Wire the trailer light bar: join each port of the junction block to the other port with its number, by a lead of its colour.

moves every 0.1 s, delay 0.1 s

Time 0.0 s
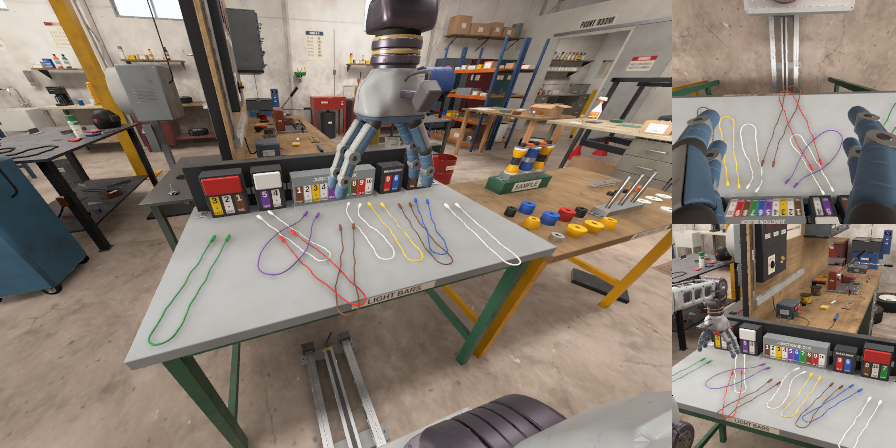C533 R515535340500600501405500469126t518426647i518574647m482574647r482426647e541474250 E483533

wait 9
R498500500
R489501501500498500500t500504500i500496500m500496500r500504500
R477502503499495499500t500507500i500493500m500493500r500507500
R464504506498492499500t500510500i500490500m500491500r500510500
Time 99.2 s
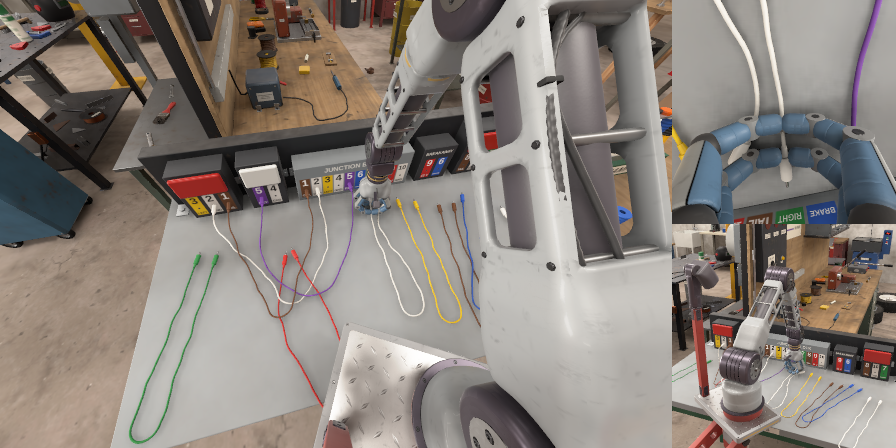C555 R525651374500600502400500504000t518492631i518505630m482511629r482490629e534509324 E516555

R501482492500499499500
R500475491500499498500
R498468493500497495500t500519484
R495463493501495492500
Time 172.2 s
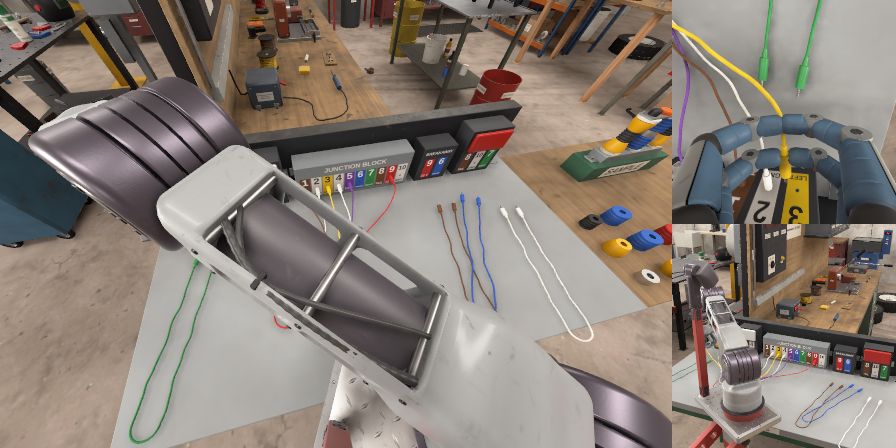C555 R396637337516599506403517481000t518494629i518504629m482511629r482490629e461538291 E516555

R495516498
hold
R500501500
hold
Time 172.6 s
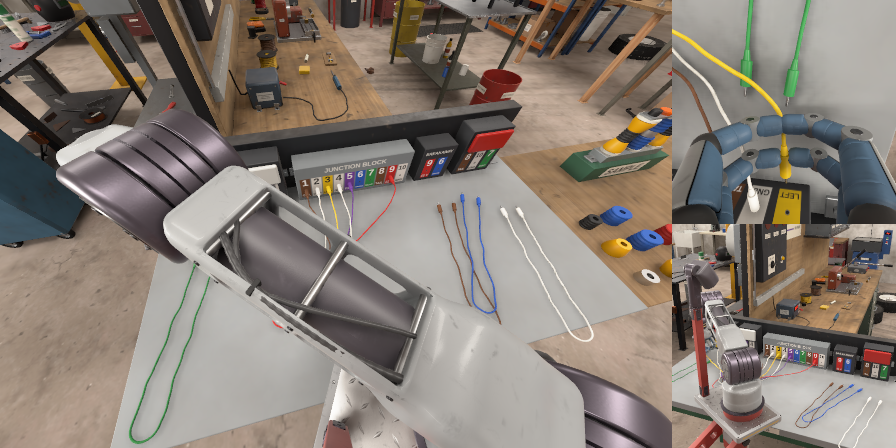C555 R395641337516599506403517481000t518494629i518504629m482511629r482490629e460541291 E516555

hold
hold
R498500510501499500500
R496501520
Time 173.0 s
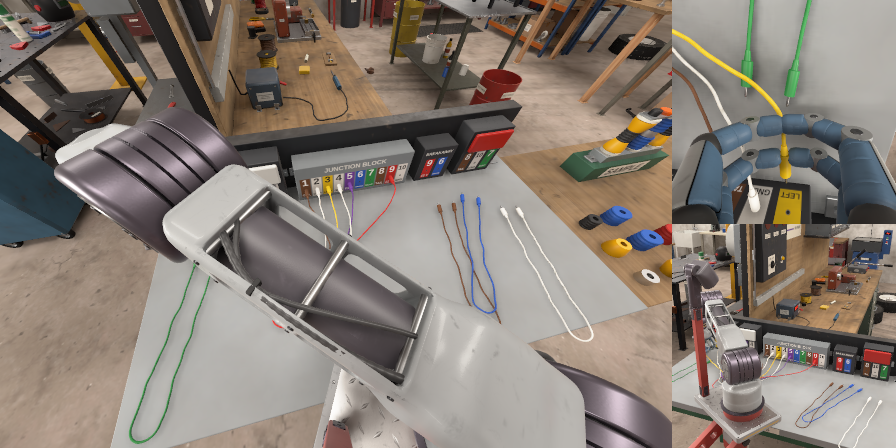C555 R395641337516599506403517481000t518494629i518504629m482511629r482490629e460541291 E516555

R495502526502499500500
R495501525
R495500520
R496501516501500500500
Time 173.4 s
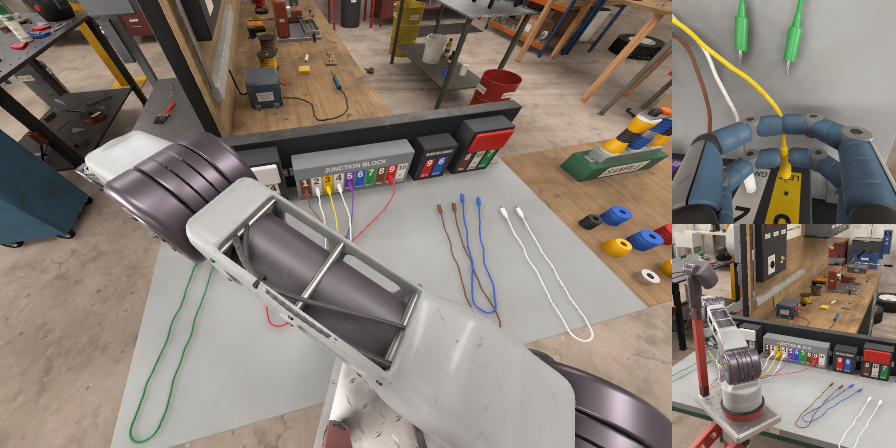C555 R393641348516598508404517480000t518494629i518504629m482511629r482490629e459551296 E516555

R497500510
R498500507
R499500506
R499501505
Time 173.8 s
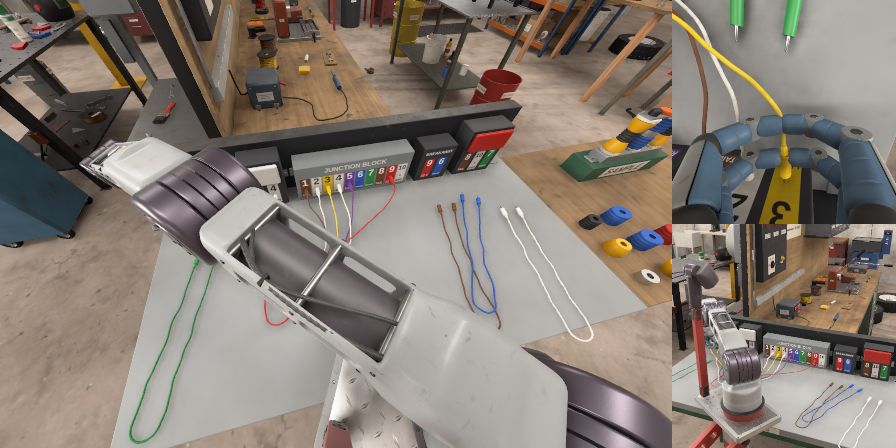C555 R392641351516598509404517480000t518494629i518504629m482511629r482490629e459555297 E516555

R499500505
R498499505
hold
R500500503
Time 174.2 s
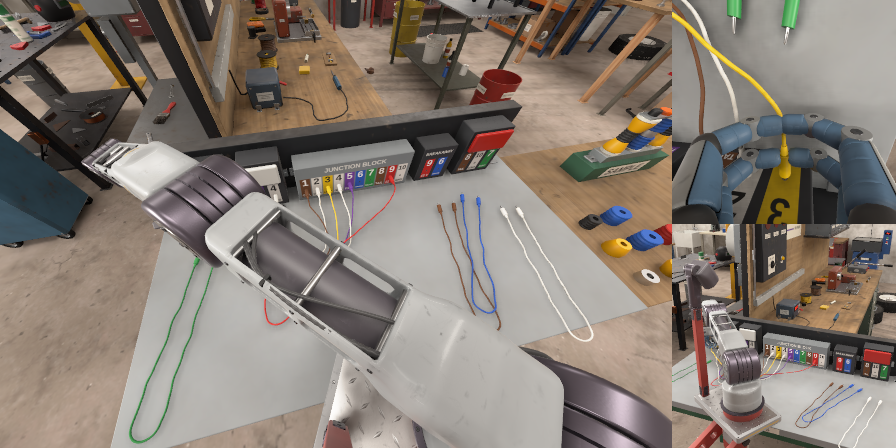C555 R391641352516598509404518480000t518494629i518504629m482510629r482490629e459559298 E516555

hold
hold
hold
R499499504501500501500
R499499507502500501500
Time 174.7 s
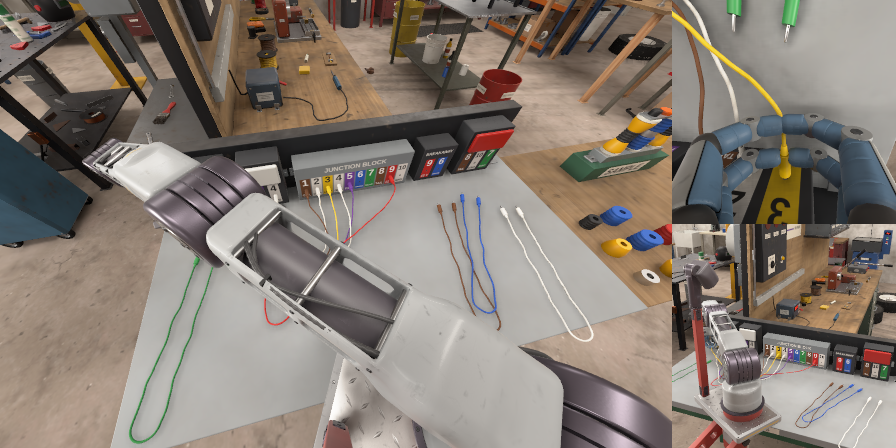C555 R391641353516598509404517480000t518494629i518504629m482510629r482490629e459559298 E516555

R498499508
R498499509502500500500
R499499510502499501500
R499498509502499501500
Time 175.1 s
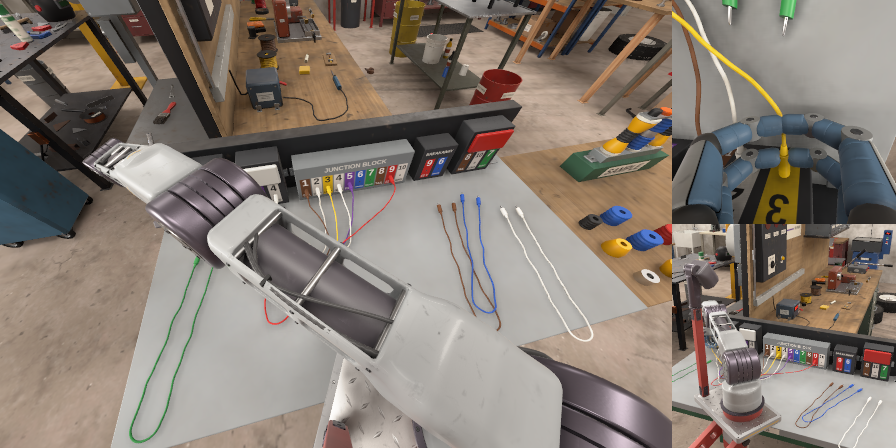C555 R391641354516598511404518480000t518494629i518504629m482510629r482489629e459560298 E516555

hold
hold
hold
hold
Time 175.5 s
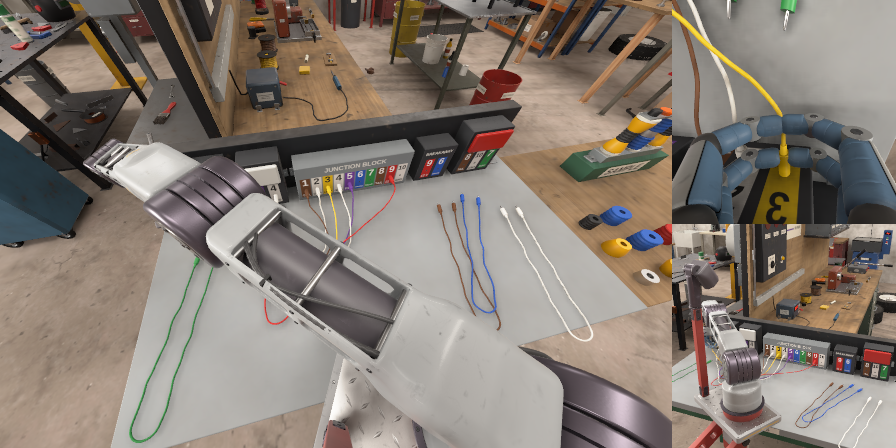C555 R391641355515598513404517480000t518494629i518504629m482510629r482489629e459559298 E516555

R499498504
R500499501
R501499499
R501499497
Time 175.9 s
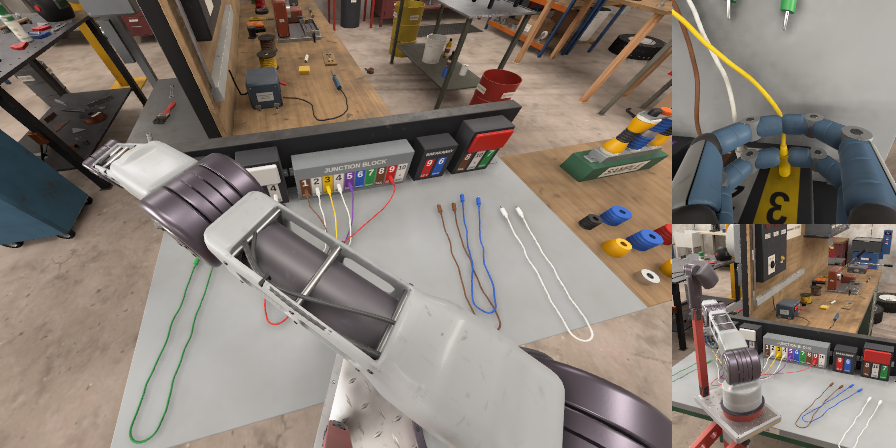C555 R391641354515598513404517480000t518494629i518504629m482510629r482489629e459557297 E516555

hold
hold
hold
Rt500514489i500478482m500476482r500524483
